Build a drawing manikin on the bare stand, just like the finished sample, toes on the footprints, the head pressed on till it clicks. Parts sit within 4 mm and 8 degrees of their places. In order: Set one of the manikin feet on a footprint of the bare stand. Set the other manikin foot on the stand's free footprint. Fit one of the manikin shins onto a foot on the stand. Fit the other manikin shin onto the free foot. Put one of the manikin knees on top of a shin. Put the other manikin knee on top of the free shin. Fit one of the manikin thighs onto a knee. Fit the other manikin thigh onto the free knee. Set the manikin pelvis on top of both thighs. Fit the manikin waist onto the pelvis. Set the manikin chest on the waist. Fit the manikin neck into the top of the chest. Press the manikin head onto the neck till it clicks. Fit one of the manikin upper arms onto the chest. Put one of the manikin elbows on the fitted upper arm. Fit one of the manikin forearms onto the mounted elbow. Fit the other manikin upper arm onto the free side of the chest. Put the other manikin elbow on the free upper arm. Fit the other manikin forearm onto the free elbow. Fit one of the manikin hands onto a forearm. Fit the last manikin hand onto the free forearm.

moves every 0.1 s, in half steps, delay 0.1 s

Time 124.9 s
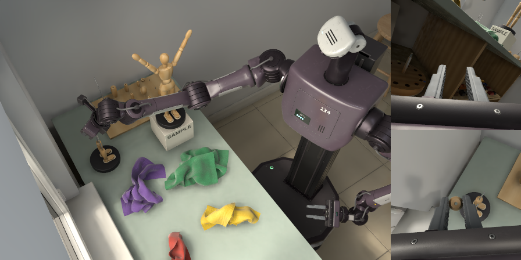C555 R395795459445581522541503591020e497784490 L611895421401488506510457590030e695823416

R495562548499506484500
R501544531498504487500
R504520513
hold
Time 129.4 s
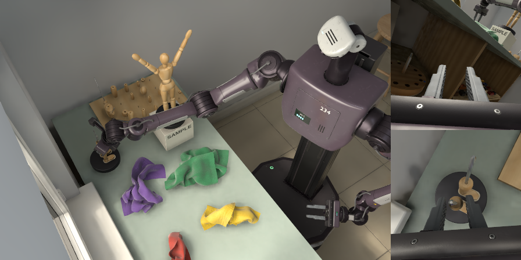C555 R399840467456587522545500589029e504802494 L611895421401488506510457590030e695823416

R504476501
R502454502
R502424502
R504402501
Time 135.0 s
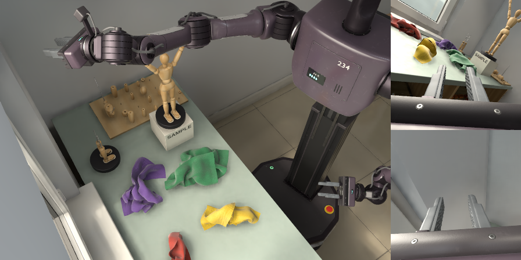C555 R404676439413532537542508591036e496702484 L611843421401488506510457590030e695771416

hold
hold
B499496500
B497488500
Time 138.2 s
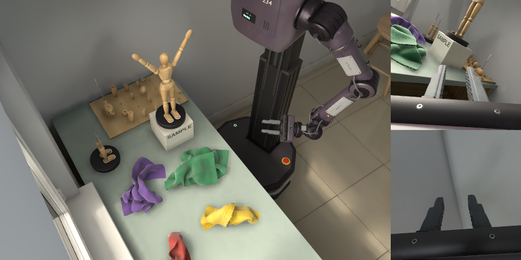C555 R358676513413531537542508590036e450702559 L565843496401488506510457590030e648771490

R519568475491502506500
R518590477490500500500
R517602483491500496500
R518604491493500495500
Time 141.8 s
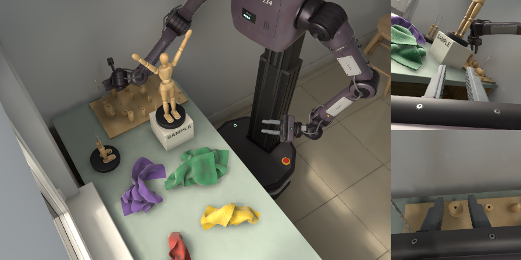C555 R398843560464574557584500554036e478775583 L565843496401488506510457590030e648771490

hold
hold
R500498500
R498498500
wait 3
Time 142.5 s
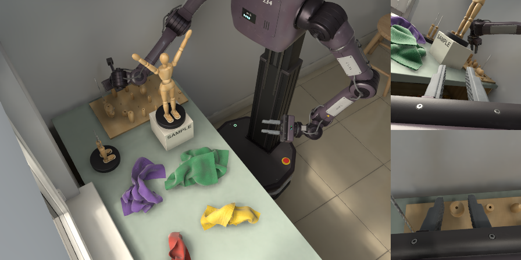C555 R397843560464574557584500554036e478775582 L565843496401488506510457590030e648771490

R501518504
R499536504
R500540502
R502538500
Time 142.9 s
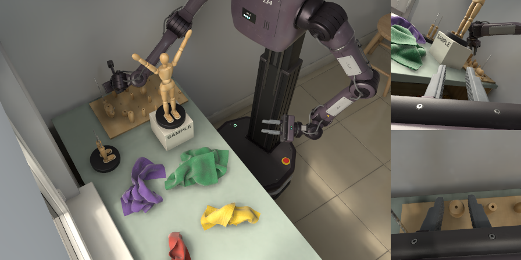C555 R397850560464574557585500553036e479775578 L565843496401488506510457590030e648771490

R502534500498500500500
R502526500
R504514501
hold
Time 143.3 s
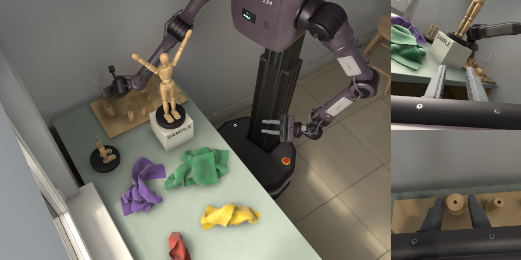C555 R397856560465575556585500553036e480775574 L565843495401488506510457590030e648771490

hold
R502498502500500500480
hold
hold
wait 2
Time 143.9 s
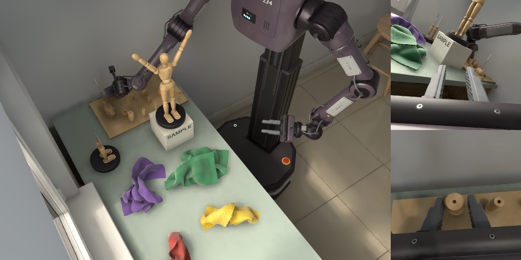C555 R397856560464575556585500553028e480776574 L565843496401488506510457590030e648771490

hold
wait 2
R500478502500500500490
R500454502
R502428498500498502500
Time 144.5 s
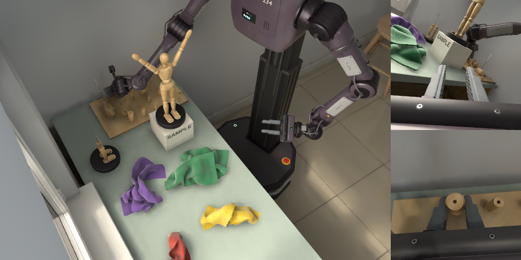C555 R397853560464575556584500553024e480776578 L565843495401488506510457590030e648771490

R504410491500496502500
R506412467499486504500
R508424443497476508500
R505438436497468508500e487486518
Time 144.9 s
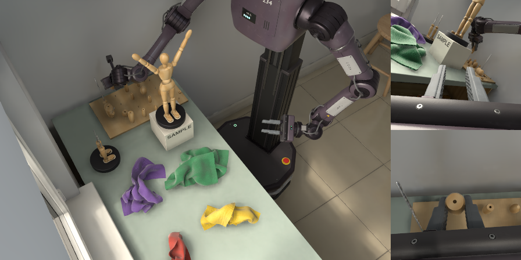C555 R397837556460574553581502558024e477773587 L565843496401488506510457590030e648771490

R497452438499464508500
R490462443501464508500
R485468448501464506500
R483472450501464506500
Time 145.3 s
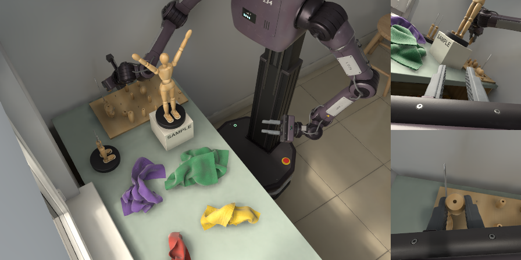C555 R396825541441572538561508579024e475771591 L565843495401488506510457590030e648771491

R485474450501464506500
R485476450501462504500
R487478449502462502500
R487478447501464504500
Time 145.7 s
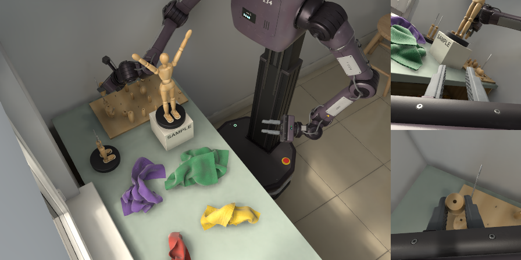C555 R392820530431569521535508593024e477772592 L565843496401488506510457590030e648771490

R489476447501464504500
R492478444502462502500
R494478442502462502500e514514488
R497474440502464502500
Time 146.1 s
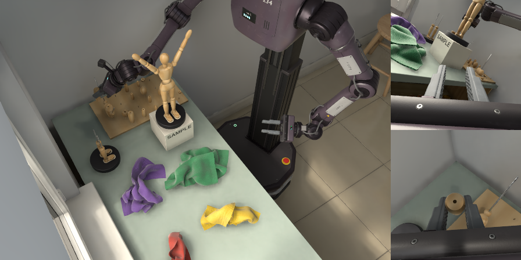C555 R390815517426567501508506599024e479774591 L565843496401488506510457590030e648771490

R499474439502464502500
R499472437500464502500
R501472437500462502500
R504470436502462500500
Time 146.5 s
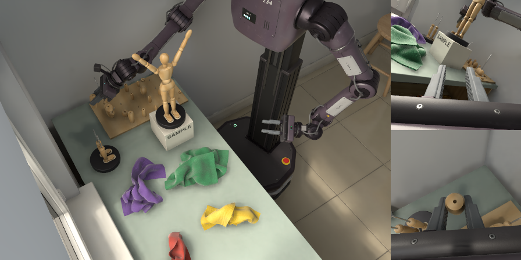C555 R389810505427567484484505599024e480775588 L565843495401488506510457590030e648771490

R505468436502464500500
R508466434502464498500
R508466434504464499500e497496451
R508466434505464497500
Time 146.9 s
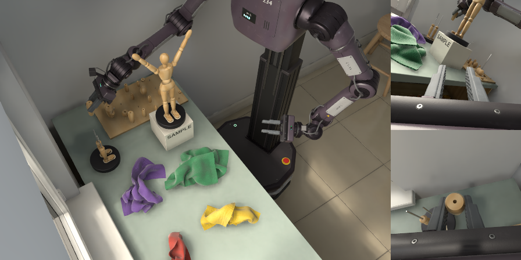C555 R390803488436567464453503588024e479775579 L565843496401488506510457590030e648771490

R509468437507464495500
R506476444507466495500
R503486452507470493500
R504506466507478493500
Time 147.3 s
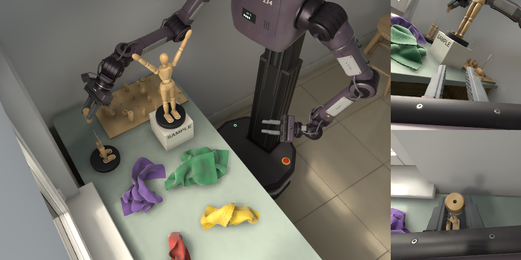C555 R391797474449572452432500573024e475771567 L565843495401488506510457590030e648771490

R503520482505488497500
R503516494502494498500
hold
R501498504
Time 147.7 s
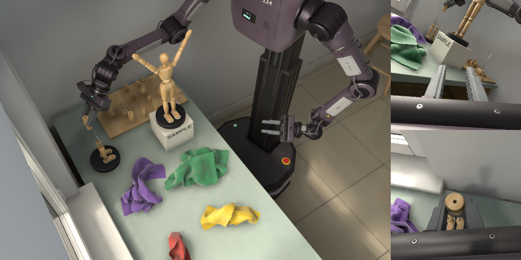C555 R392800470456575450426500567024e474769564 L565843495401488506510457590030e648771490

hold
hold
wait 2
R502500502
hold
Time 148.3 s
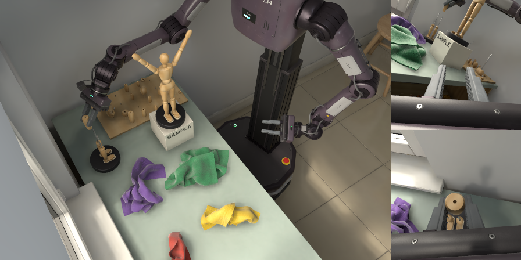C555 R391800471456575450426500567024e474769564 L565843495401488506510457590030e648771490

hold
hold
R506506509
R513516517
R512520514
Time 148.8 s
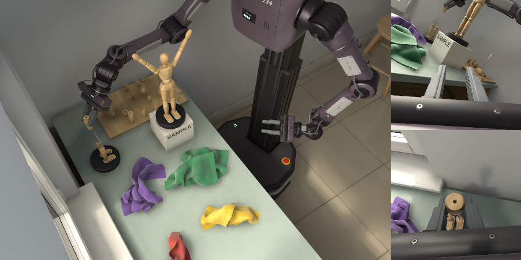C555 R393803472456575451426500567024e475770566 L565843495401488506510457590030e648771490

R507520507
R503516505e507504497
R502512502
R502510500
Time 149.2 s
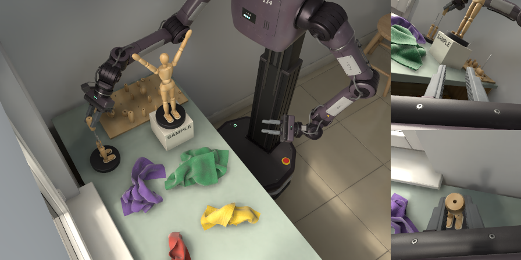C555 R393806473456575450426500567024e476771567 L565843496401488506510457590030e648771491

R502510502
R502510502
R502512502
hold
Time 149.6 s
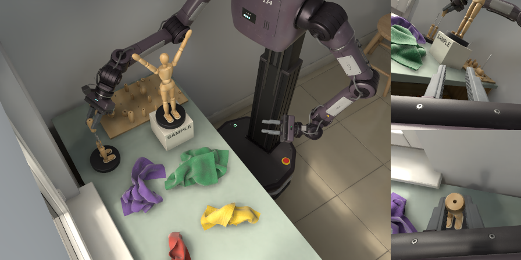C555 R393809473456575451426500567024e476771567 L565843496401488506510457590030e648771491

hold
hold
hold
R502514500
R502534500e488494508
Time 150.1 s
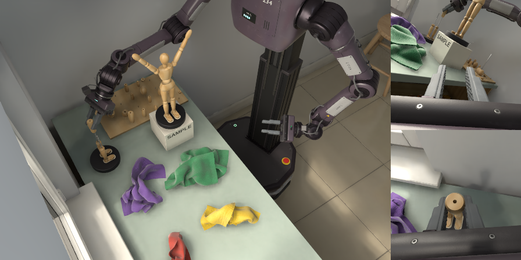C555 R393811473456575450426500567024e476771567 L565843496401488506510457590030e648771491

R502554502
R502564502
R502556502
R504540503
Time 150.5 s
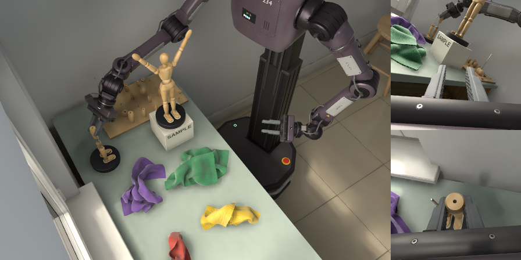C555 R393824473456575450426500567024e475771568 L565843495401488506510457590030e648771490

R502526502
R502516500
R502506502
hold
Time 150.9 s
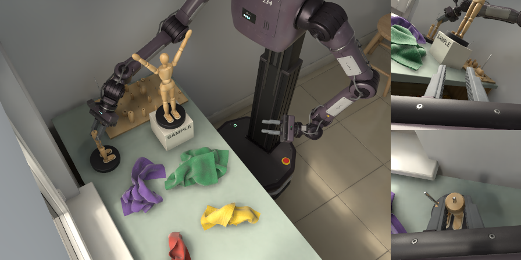C555 R393828473456575450426500567024e475771568 L565843495401488506510457590030e648771490

hold
hold
R502498502500500500510
R502498502500500500508
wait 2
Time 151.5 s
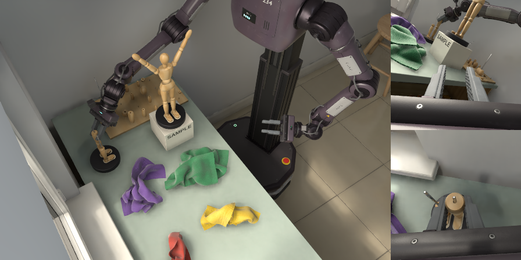C555 R394828473456575450426500567034e475771568 L565843495401488506510457590030e648771490

R500494500
R500476500
R502452502
R502422502e499500504
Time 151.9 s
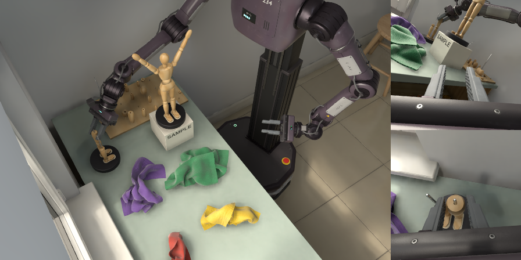C555 R393824473455574450426500567032e475771568 L565843495401488506510457590030e648771490

R502402500e496498497
R502398500e494492491
R499406508500502498500
R484436530503506494500
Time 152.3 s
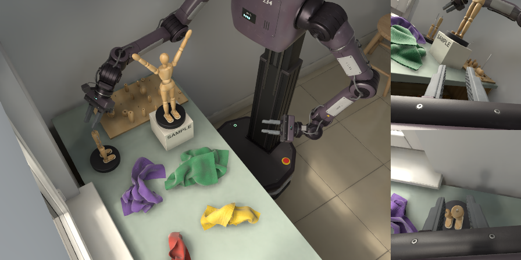C555 R393802474455575451426500567032e474770568 L565843495401488506510457590030e648771490

R469470557506512489500
R463498583509520485500
R466514596509526483504e497500506
R479522594507530481500e507508505
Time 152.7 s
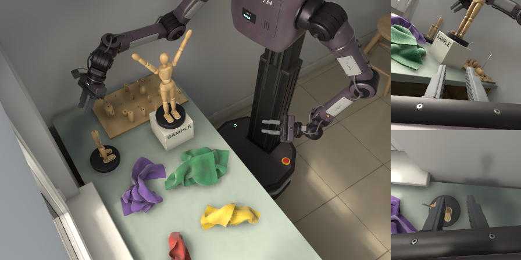C555 R387799487457581460435503576032e472768569 L565843495401488506510457590030e648771491

R495522586506532481500
R506522578505532485500
R513524574502534486500
R521526573502534486500
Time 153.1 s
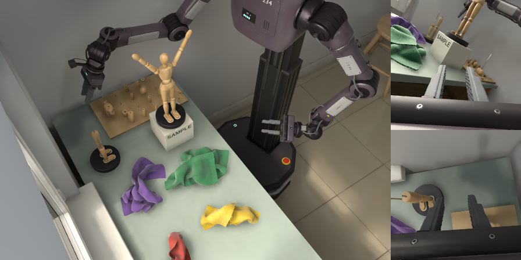C555 R385804506460587473455507589036e475771571 L565843496401488506510457590030e648771490

R528528572501536486500
R532532571498536487500
R534534569498534489500
R534530561497530491500
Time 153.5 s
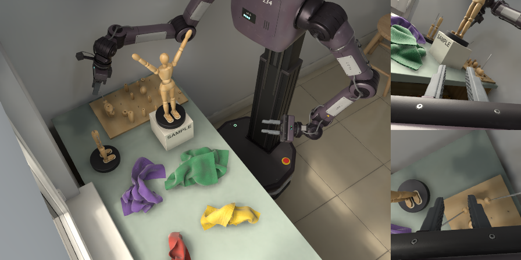C555 R391811522463591483482511598036e483777575 L565843496401488506510457590030e648771490

R530526548499524494500
R517514528501512496500
hold
R500500500500500500500
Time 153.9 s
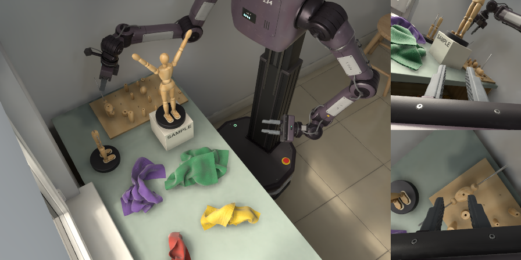C555 R396816531465593487497513599036e490781579 L565843496401488506510457590030e648771490

hold
hold
hold
B498497508
B496493521
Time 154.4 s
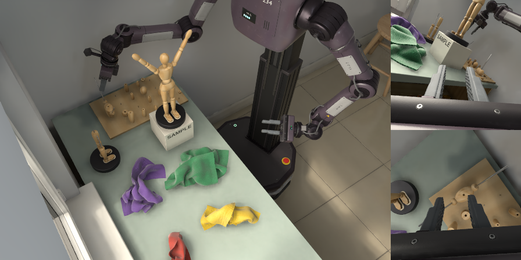C555 R396816530464593487497513599036e490781579 L565843495401488506510457590030e648771490

B493488535
B491483547
B489479558
B487476566
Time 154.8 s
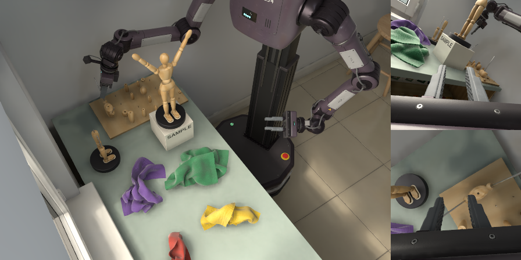C555 R398816515466593483485513598036e485781575 L570843501401488494499457590030e654771510

B487475570
B487474571
B487475569
B488477564
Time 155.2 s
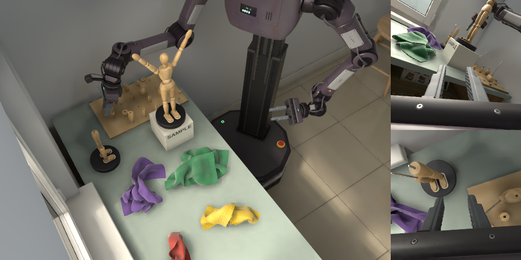C555 R406816490471593476464513592036e478781567 L577843514405488472480457588030e657771540

B490481555
B492484545
B494489532
B496494517
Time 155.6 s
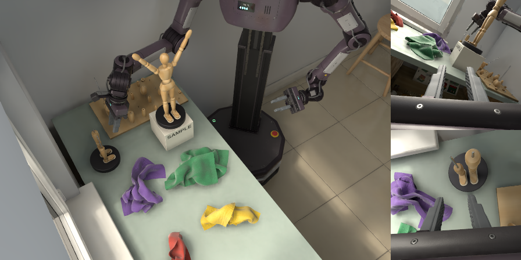C555 R415816475475593472451513586036e475781562 L580843523410488459467457584030e656771557

hold
hold
hold
hold
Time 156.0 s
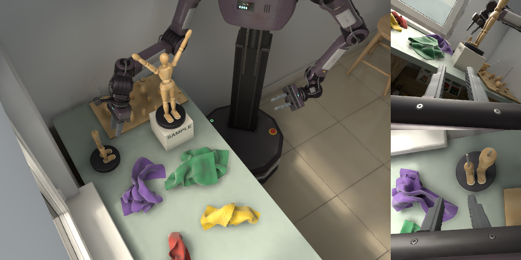C555 R417816471476593471448513585036e474781560 L581843525411488456464457583030e656771561

hold
R502510525500508497500
R504522548499518494500
R509532567502526491500
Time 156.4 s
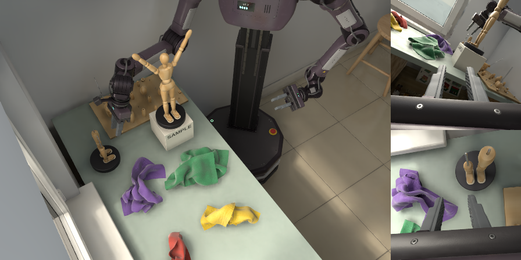C555 R417817473476593472450513586036e475782562 L581843525411488456464457583030e656771561

R511536580503532490500
R514538582506534490500
R516536581508534491500
R516534578509534489500
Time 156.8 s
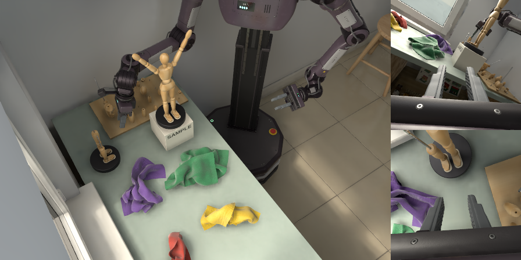C555 R419825490477595480472514595036e483785571 L581843525411488456464457583030e656771561

R516532578511532491500
R514530577512532492500
R510532576512532492500
R501536571512532495500
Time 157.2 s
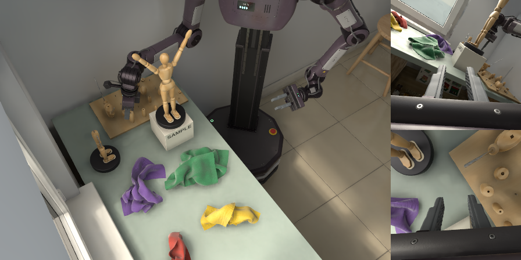C555 R423833507480598492498507600036e489787578 L581843525411488456464457583030e656771561

R493540562510532498500
R491540542506522499500
R492536522503510500500
R496522507500504500500
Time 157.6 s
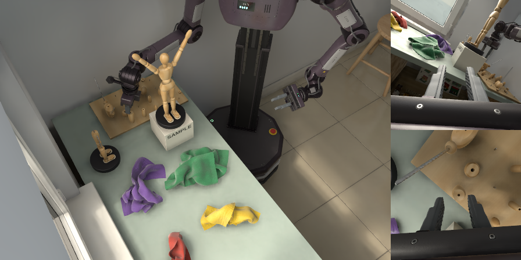C555 R422841520483598503520500598036e489787585 L581843525411488456464457583030e656771561

hold
hold
hold
R500498503
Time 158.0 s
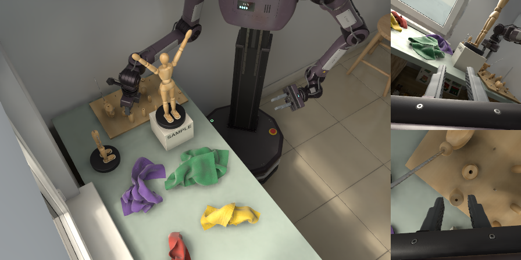C555 R421844521483598504522500598036e488786586 L581843525411488456464457583030e656771561

hold
R502510501
R502528501
R500538503
R502538501
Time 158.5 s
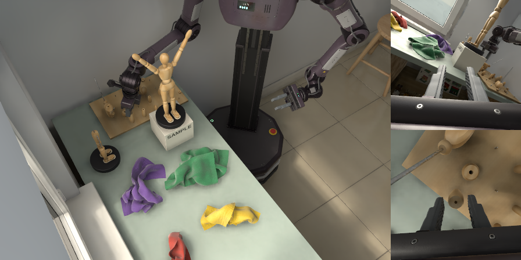C555 R421850521483598504522500598036e486786587 L581843525411488456464457583030e656771561

R500536500500500500500
R502530501
R502520501
hold
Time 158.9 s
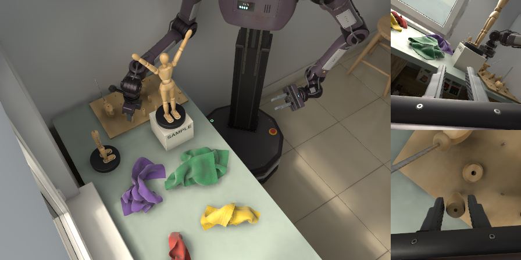C555 R421857521483598504522500598036e483785588 L581843525411488456464457583030e656771561

hold
R502498501500500500480
hold
hold
hold
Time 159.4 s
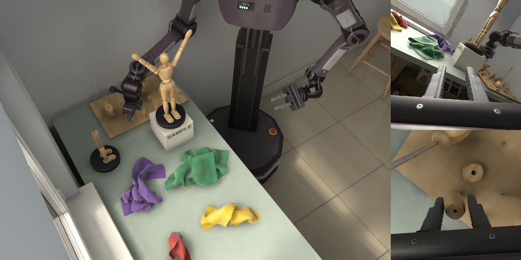C555 R421857521483598504522500598036e483785588 L581843525411488456464457583030e656771561

hold
hold
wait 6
R502478501
R502454501
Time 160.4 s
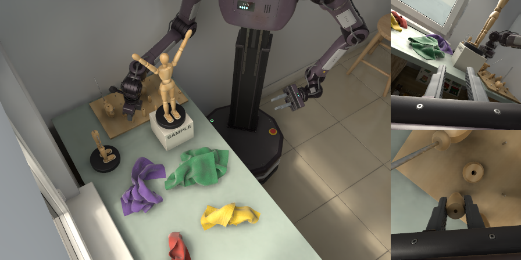C555 R421856521483598504522500598025e484785588 L581843525411488456464457583030e656771561

R500428503501500498500
R502412504504498498500
R502416494507494498500
R502432478511494496500
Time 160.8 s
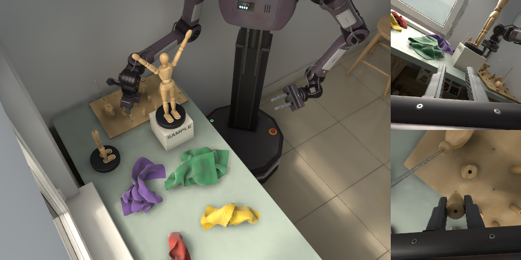C555 R422840521483598505521498598025e489787582 L581843525411488456464457583030e656771561

R498442449510502498500
R494444422504510501500
R488440414499516504500
R480436418495520506500
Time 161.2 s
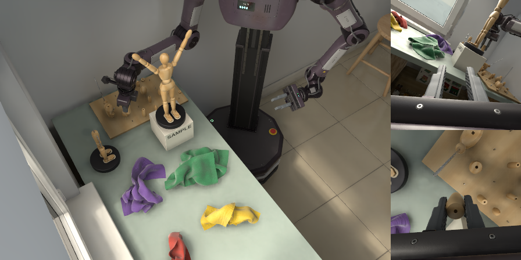C555 R421827507484598511524493597025e482785568 L581843525411488456464457583030e656771561

R469434425491522508500
R457432430487520510500
R446434434484518513500
R439436436484518513500
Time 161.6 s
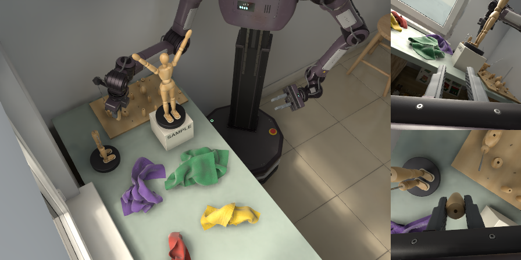C555 R413812490479598506539502592025e472779557 L581843525411488456464457583030e656771561

R440440434487514510500
R446444431491510505500
R466460432501504496500
R490476437509496486500
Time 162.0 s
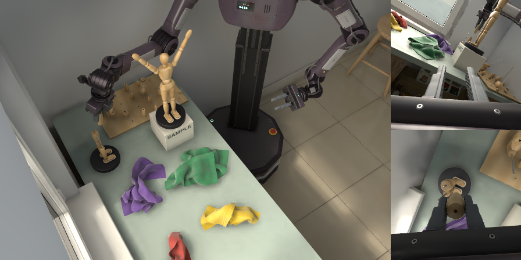C555 R400800475475597502548511587025e461767544 L581843525411488456464457583030e656771561

R505498457510494485500
R510514479507494488500
R509514495
hold
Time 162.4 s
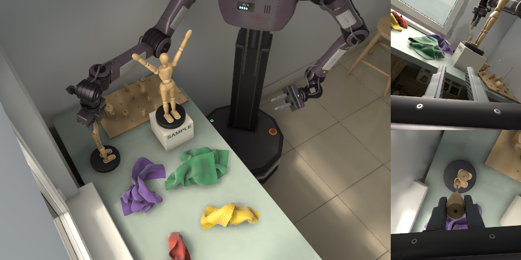C555 R400801466484598508546500589025e459759536 L581843525411488456464457583030e656771561

hold
hold
hold
hold
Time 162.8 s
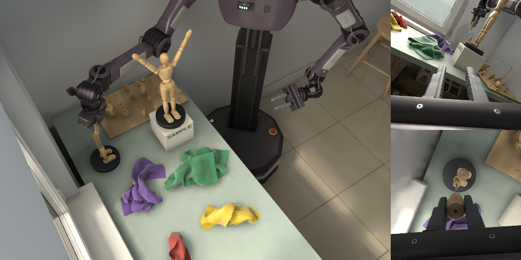C555 R400801467485599507545500589025e459760536 L581843525411488456464457583030e656771562

R496510505
R491520508
R492520506
R497518503
